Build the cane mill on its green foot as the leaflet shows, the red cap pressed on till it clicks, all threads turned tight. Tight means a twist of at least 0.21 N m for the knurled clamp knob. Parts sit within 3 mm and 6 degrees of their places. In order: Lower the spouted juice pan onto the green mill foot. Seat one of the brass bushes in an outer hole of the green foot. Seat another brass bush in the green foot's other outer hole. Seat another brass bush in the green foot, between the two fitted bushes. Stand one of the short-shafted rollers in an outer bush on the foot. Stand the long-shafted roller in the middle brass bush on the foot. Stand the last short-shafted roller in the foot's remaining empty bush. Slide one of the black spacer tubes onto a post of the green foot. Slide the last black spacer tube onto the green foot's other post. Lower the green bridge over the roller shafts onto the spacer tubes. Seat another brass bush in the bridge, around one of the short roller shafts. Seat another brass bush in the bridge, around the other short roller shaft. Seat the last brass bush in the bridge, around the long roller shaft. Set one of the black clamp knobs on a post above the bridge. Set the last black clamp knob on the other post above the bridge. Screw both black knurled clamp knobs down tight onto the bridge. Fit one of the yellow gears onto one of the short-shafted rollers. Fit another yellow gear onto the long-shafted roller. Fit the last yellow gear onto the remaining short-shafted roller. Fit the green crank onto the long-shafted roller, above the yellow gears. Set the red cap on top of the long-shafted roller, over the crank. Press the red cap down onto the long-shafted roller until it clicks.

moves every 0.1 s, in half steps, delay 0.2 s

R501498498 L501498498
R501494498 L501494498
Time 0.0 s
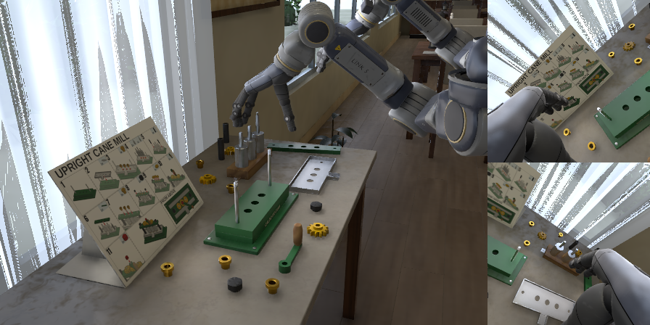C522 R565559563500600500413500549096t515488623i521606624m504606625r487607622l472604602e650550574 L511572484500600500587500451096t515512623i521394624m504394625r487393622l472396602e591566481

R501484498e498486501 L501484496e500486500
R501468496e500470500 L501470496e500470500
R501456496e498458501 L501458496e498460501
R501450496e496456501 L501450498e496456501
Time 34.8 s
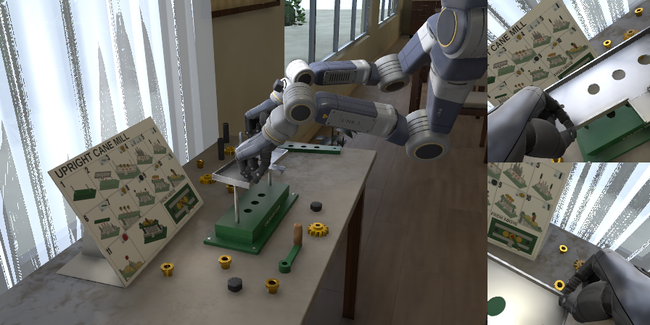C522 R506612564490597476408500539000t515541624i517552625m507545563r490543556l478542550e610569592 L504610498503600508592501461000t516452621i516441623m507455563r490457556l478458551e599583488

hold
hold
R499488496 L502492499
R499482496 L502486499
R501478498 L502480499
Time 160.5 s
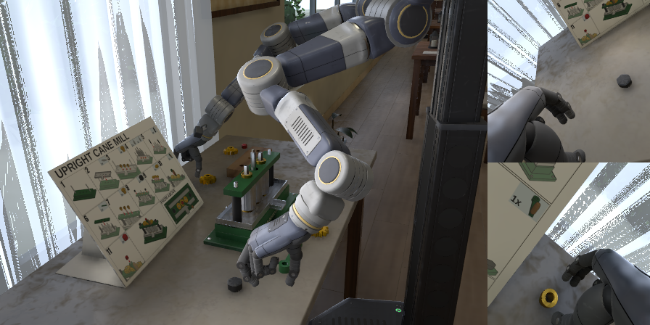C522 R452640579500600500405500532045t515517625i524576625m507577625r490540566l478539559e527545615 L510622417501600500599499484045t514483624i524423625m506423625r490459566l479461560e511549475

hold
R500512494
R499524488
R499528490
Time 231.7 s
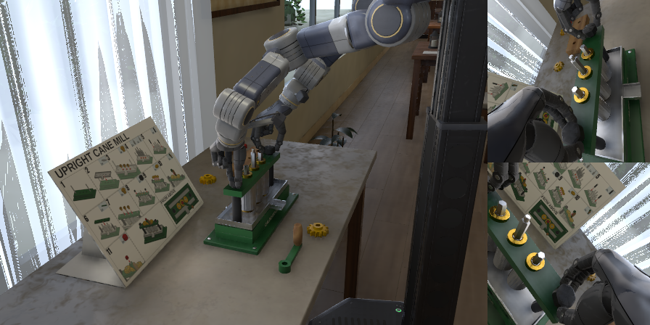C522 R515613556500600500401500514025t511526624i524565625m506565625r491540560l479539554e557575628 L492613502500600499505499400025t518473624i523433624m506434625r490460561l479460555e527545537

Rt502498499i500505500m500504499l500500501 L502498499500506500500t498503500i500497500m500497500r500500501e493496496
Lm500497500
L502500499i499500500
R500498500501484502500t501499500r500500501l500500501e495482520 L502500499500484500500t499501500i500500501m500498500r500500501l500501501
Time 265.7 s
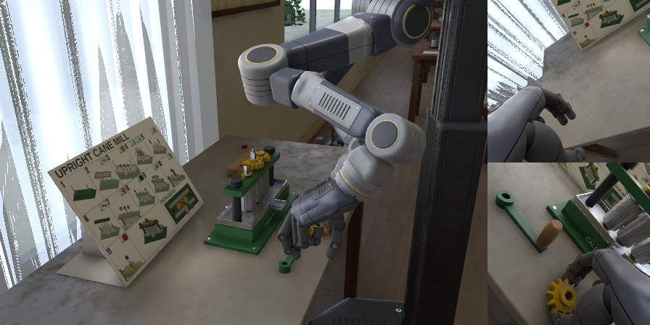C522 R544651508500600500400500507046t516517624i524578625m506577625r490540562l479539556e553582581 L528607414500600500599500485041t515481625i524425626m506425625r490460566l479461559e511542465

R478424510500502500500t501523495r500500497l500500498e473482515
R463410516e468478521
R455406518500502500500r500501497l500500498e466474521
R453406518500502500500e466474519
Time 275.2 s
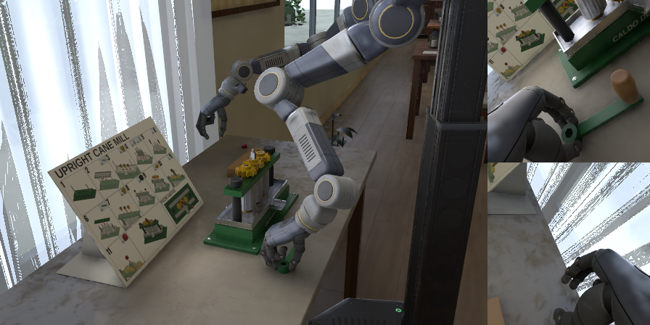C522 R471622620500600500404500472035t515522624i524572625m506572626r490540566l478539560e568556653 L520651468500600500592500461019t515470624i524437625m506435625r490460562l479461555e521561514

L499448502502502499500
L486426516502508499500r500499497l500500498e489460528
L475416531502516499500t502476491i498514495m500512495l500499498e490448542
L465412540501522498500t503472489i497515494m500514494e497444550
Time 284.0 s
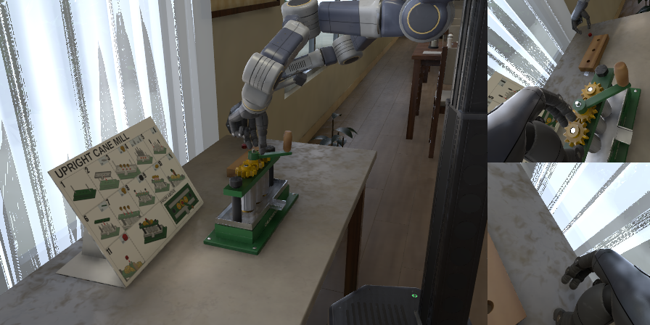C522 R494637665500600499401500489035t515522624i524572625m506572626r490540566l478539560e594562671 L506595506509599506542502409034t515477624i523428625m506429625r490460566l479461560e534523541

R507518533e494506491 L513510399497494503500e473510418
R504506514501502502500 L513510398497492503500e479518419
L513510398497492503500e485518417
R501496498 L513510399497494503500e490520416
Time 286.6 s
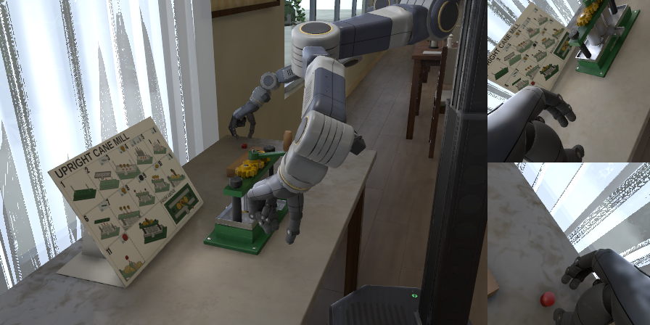C522 R495643676500600500400500496035t515522624i524572625m506572626r490540566l478539560e593564669 L514605426500600500558500419034t515477624i523428625m506429625r490460566l479461560e535532473

R505528486
R504526493500502500500t500504500i500496500m500495500
R503522497t500512500i500488500m500488500
R504520499i500488500m500487500
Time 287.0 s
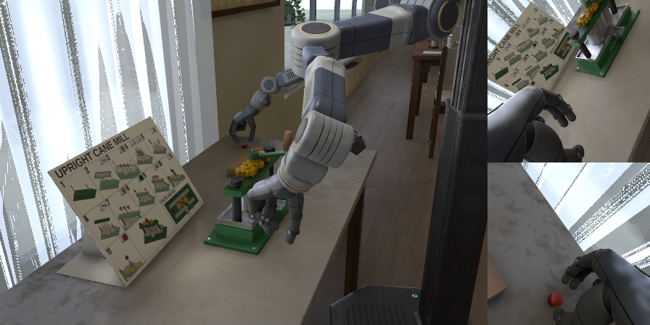C522 R496647674500600500400500495035t515522624i524572625m506572626r490540566l478539560e593566667 L514605426500600500558500419034t515477624i523428625m506429625r490460566l479461560e535532473

R502512499t500511500i500489500m500494500
Rt500498500i500496500m500498500
Rt501503499i499498499m500498499l501500499
Rt502508497i499496498m500495497r500500497l501500497
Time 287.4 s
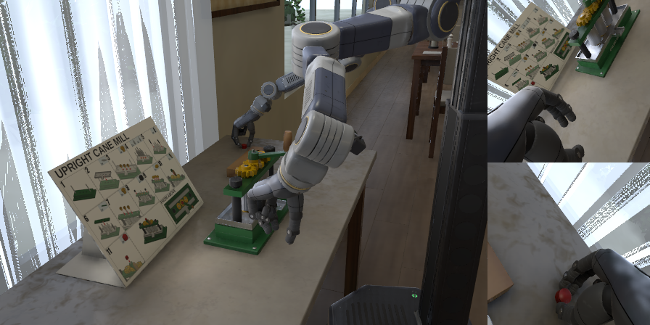C522 R496651674500600500400500496016t515530625i524562626m506561626r490540566l478539560e592568665 L514605426500600500558500419034t515477624i523428625m506429625r490460566l479461560e535532473

Rt502512496
Rt501509498r500500497
R503494497t501509498i499495499m500496499r500500497l501500497
R503474489r500500497
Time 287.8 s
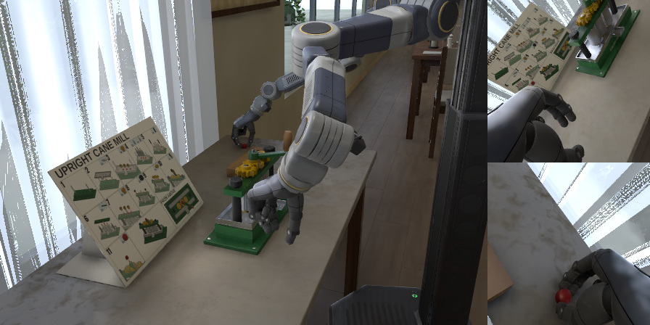C522 R496651674500600500400500496015t515531624i524561625m506560625r490540564l479539558e592568665 L514605426500600500558500419034t515477624i523428625m506429625r490460566l479461560e535532473

R503452479e513474526
R505444449t501510497r500500497l500500498
R508448419i499494498m500495498l500500498
R508454403t501511497r500501497l500500498
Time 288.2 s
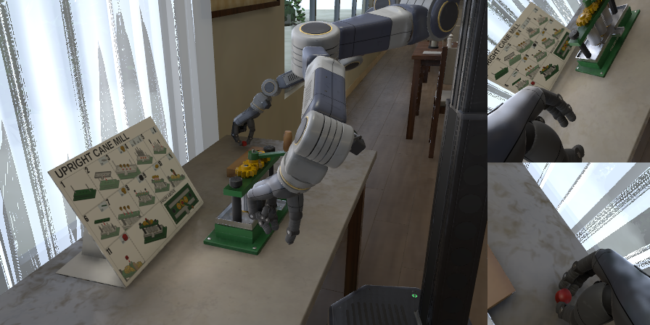C522 R496644670500600500400500496015t515531624i524561626m506560625r490540561l480539555e595564670 L514605426500600500558500419034t515477624i523428625m506429625r490460566l479461560e535532473

R507456401t501512497i499493498m500494498l500501498
R507460399
R507462399r499501499e488512487
R509464399t502513496r499501499l500501499e479512485
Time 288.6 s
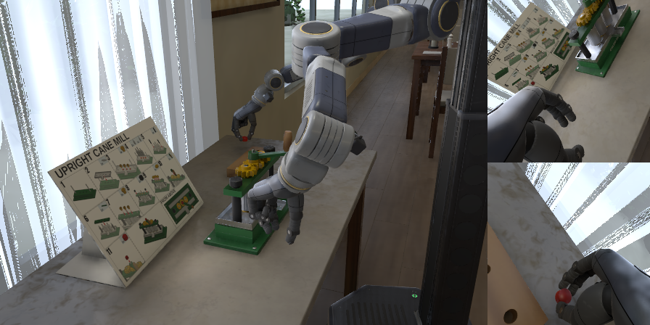C522 R497635649500600500400500496014t515531624i524561626m506560625r491541558l479540552e597565670 L515605426500600500558500419034t515477624i523428625m506429625r490460566l479461560e535532473

R509466399e474514480
R507466399e469514475
R507464399r500502499l500501500e462510473
R507464399
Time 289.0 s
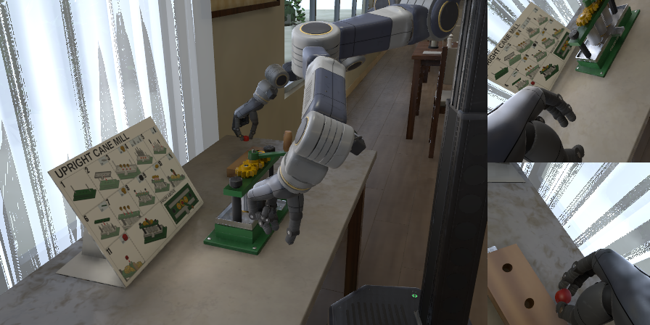C522 R498628629500600500400500496014t515531624i524561626m506560626r490542557l478541551e594567667 L514605426500600500558500419034t515477624i523428625m506429625r490460566l479461560e535532473

R509464399
R509464400
R509464400e440496462
R507464401e435490457
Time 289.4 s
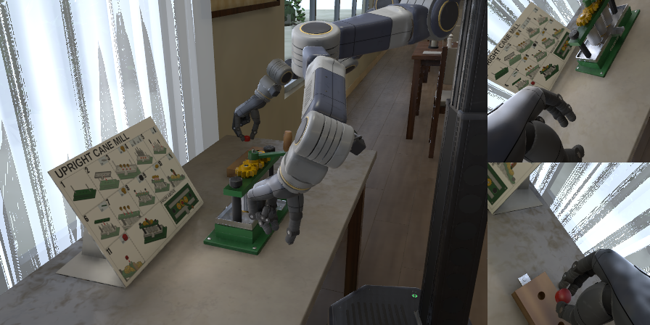C522 R500620607500600500400500496014t515531624i524561626m506560626r490543556l478542551e586570660 L514605426500600500558500419034t515477624i523428625m506429625r490460566l479461560e535532473

R505464401e435490449
R507464399e435488442
R509464400e438486436
R509464400e441482431
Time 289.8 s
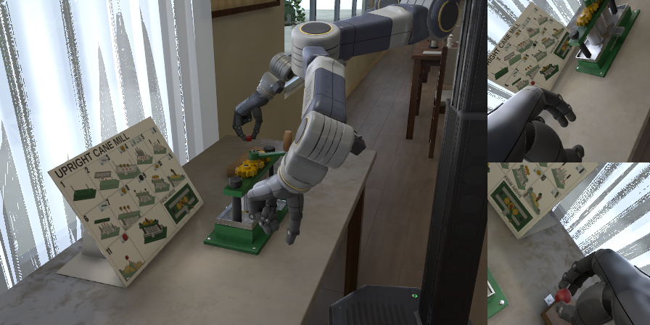C522 R501611582500600500400500496014t515531624i524561626m506560626r490543556l478542551e569568647 L514605426500600500558500419034t515477624i523428625m506429625r490460566l479461560e535532473

R507464401e443478426
R507464401e448474420
R509466400e455472415
R509466400e461470413
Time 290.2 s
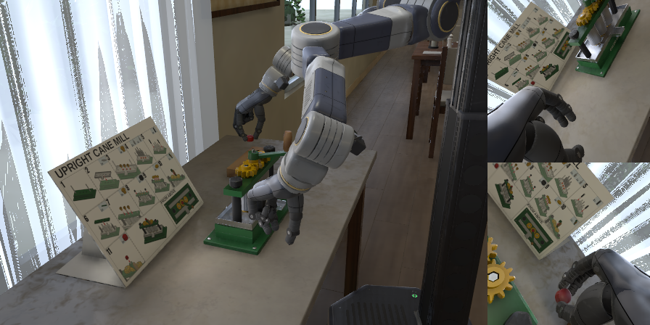C522 R502604559500600500400500496014t515531624i524561626m506560626r490543556l478542551e557563631 L514605426500600500558500419034t515477624i523428625m506429625r490460566l479461560e535532473

R508468405e467470413
R507474422
R506480445
R505488472
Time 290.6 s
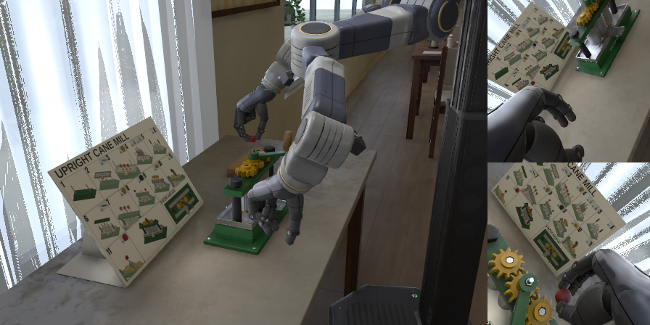C522 R503597540500600500400500496014t515531624i524561626m506560626r490543556l478542551e551558617 L514605426500600500558500419034t515477624i523428625m506429625r490460566l479461560e535532473

hold
hold
hold
hold
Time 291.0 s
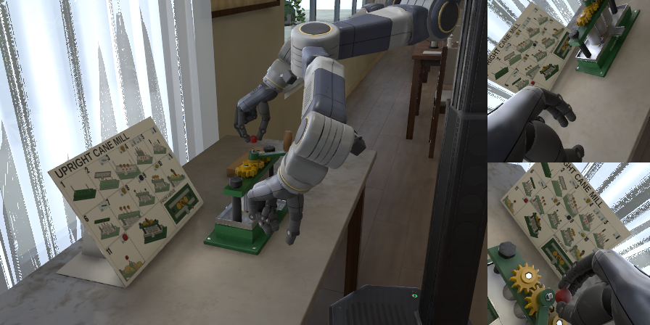C522 R504595532500600500400500496014t515531624i524561626m506560626r490543556l478542551e549556609 L514605426500600500558500419034t515477624i523428625m506429625r490460566l479461560e535532473

hold
R503500503
hold
Rt503512496i498492497
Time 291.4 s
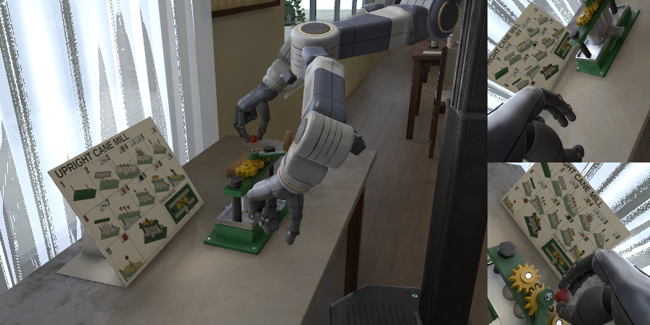C522 R504595532500600500400500496014t515531624i524561626m506560626r490543556l478542551e550556610 L514605426500600500558500419034t515477624i523428625m506429625r490460566l479461560e535532473

hold
hold
R502506493498500501500
R502512485496500499500
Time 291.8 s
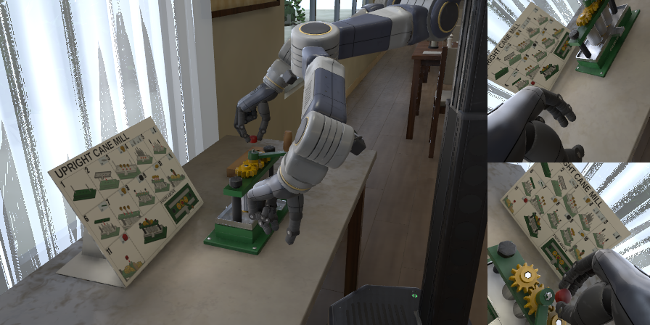C522 R504595532500600500400500496014t516531624i524560626m506560626r490543556l478542551e550556610 L514605426500600500558500419034t515477624i523428625m506429625r490460566l479461560e535532473

R503516487
R500514494498500501500
R502514499
R502514501
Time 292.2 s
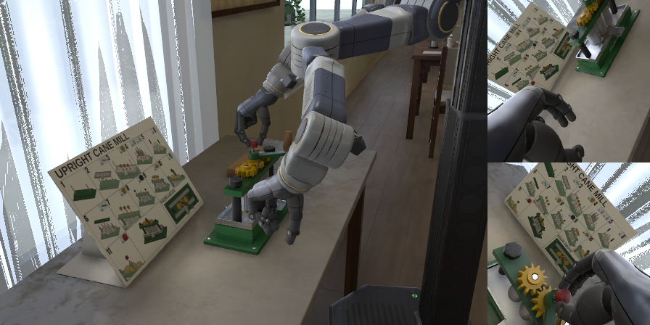C522 R504598530501600498400500496014t516531624i524560625m506560625r490543556l478542551e550557608 L514605426500600500558500419034t515477624i523428625m506429625r490460566l479461560e535532473

hold
hold
hold
R502504501t500507499i499496499m500498499
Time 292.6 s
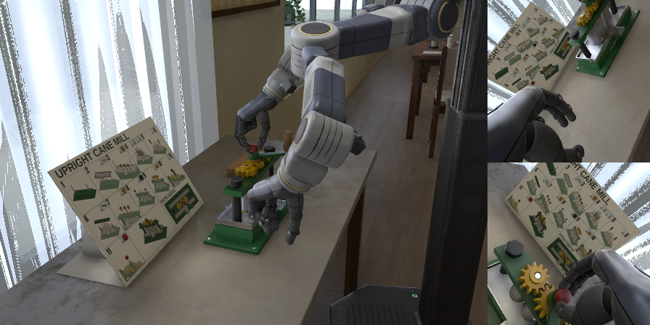C522 R504600529500600498400500496014t516531624i524560625m506559625r490543556l478542551e551559608 L514605426500600500558500419034t515477624i523428625m506429625r490460566l479461560e535532473

R502510501t501500500i500499500m500499500
Rt500499500i500502500m500502500
Rt500498500i500503500m500503500
Rt500497500i500504500m500505500
Rt500494500i500507500m500510500r500499502l500499501
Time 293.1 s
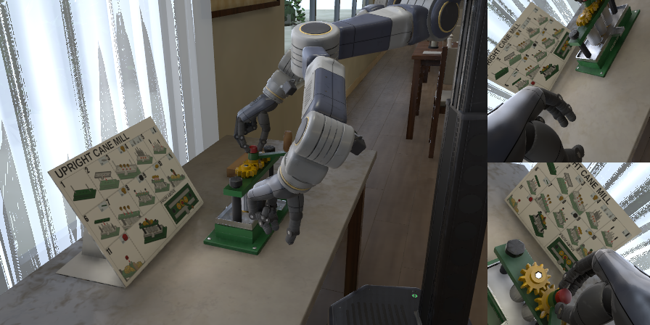C522 R504601529500600498400500496016t516529624i524561626m506560626r490543556l478542551e551559608 L515605426500600500558500419034t515477624i523428625m506429625r490460566l479461560e535532473

Rm500511501r500500504l500500503
Rt499498500r500499504l500499503
R502494501m500501500r500497504l501497504
R502478501r500497504l501498505
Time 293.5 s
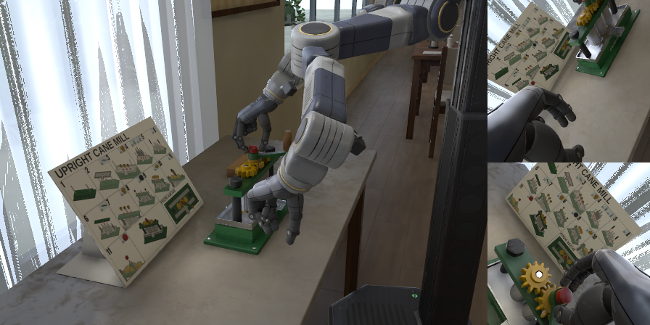C522 R504602529500600498400500496029t516524624i524568626m506569625r490543558l478541552e551559608 L514605426500600500558500419034t515477624i523428625m506429625r490460566l479461560e535532473

R499462502r500499503l500500503e489480499
R485468504r500500502l500501503e489478497
R470484504r500500502l500500502e492482494
R471498501r500500502
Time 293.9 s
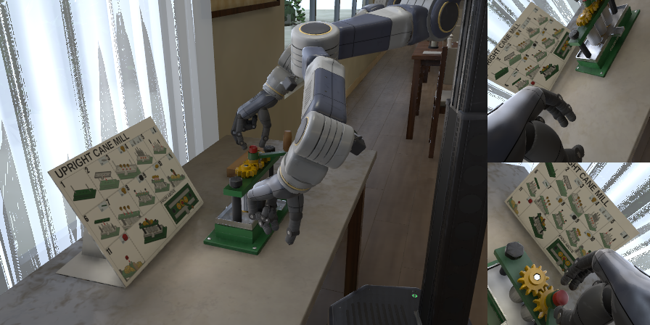C522 R503598529500600498400500496030t515524624i524569626m506570625r490540563l478539558e550557608 L514605426500600500558500419034t515477624i523428625m506429625r490460566l479461560e535532473

R482504503r500500502
R494510502
R501514502r500500501l501500500
R504516501
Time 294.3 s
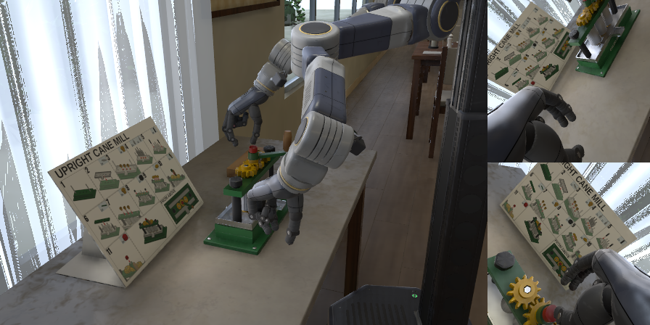C522 R497597530500600498400500496030t515524624i524569626m506570625r490540565l478539559e549555607 L514605426500600500558500419034t515477624i523428625m506429625r490460566l479461560e535532473

R503522503
R503522503
hold
Rt501499501
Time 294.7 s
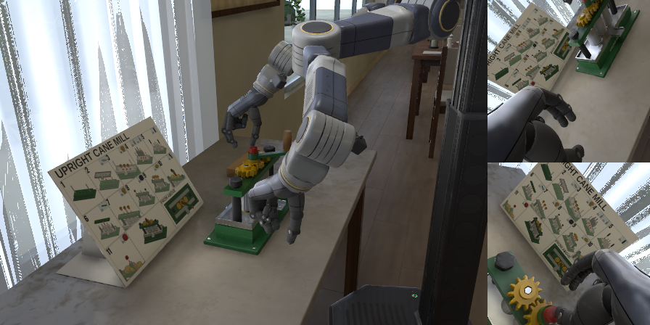C522 R497598529500600497400500496029t514525624i524569626m506570625r490540566l479539560e550555607 L515604426500600500558500419034t515477624i523428625m506429625r490460566l479461560e535532473

Rt502499501
R503516505t502499501
R503496503
R503472503t502493501i500505500m500504500
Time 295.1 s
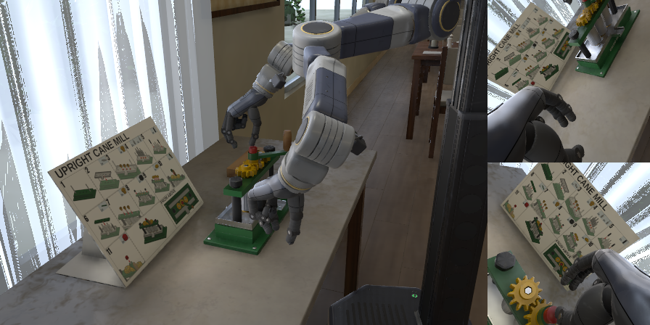C522 R497598529501600497400501496030t514525624i524569626m506570625r490540566l479539560e550555607 L515605426500600500558500419034t515477624i523428625m506429625r490460566l479461560e535532473

R503448510499500502500t501485500i500513500m500512500
R507436527t500485500i500514500m500514500e488478524
R513438550t499490500e491482544
R513440573e497490559
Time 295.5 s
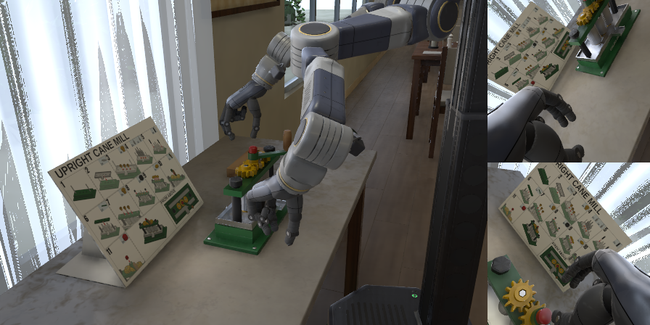C522 R497591531500600497400500496046t516516625i524577626m506577625r490540566l479539560e549554607 L514605426500600501558500419034t515477624i523428625m506429625r490460566l479461560e535532473

R511446582e502496564
R512450579e504494561
R510458563
R508468546
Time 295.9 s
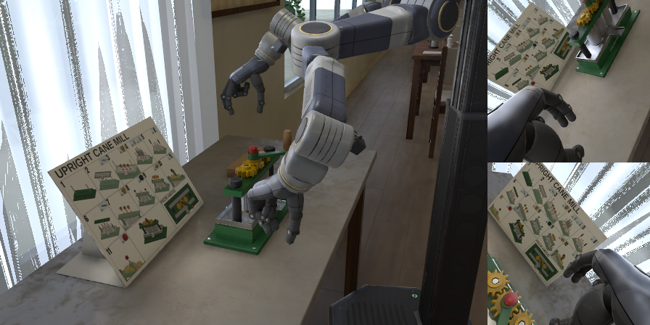C522 R499578546500600497400500496060t515509625i524584626m506584625r490540566l479539560e548551619 L514605426500600500558500419034t515477624i523428625m506429625r490460566l479461560e535532473

R507482525
hold
hold
hold
